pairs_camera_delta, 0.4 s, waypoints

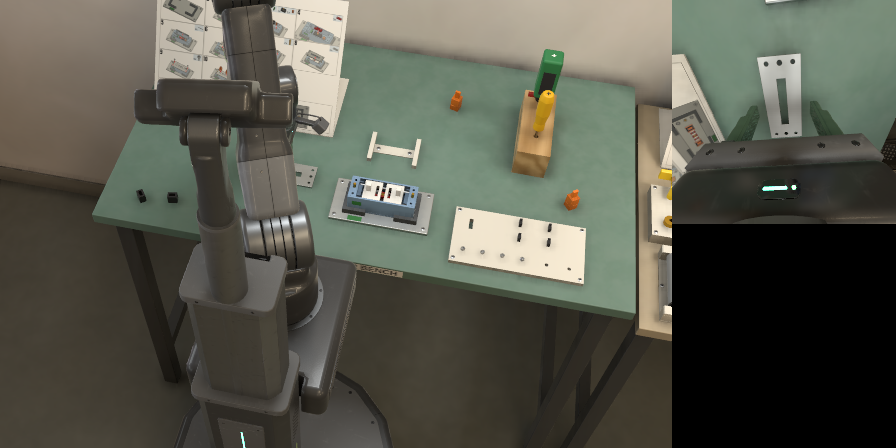R -114 -131 1834, -1 60 80, -21 78 -59, 74. Base. Camera 1432, 2 -60 -80

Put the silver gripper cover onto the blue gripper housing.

position x=+0 y=+12 z=+20 | base forward=+0 left=+0 turn_left=+0.0
